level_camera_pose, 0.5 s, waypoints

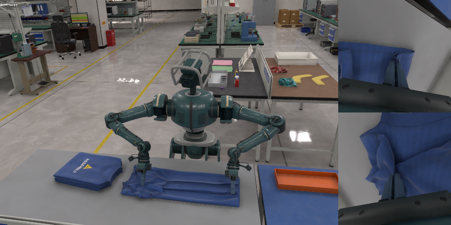R -196 1037 1340, -7 92 -40, 18 40 90, 3. L 297 1042 1244, -10 85 -52, -16 -53 -83, 4. Base. Camera 1875, -2 41 91, 100 4 0
R451759585493592460518540590003 L574760561490585448484447417004 B500500500

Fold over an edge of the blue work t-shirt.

R451759585493592460517540590030 L574760561490585448484447417006
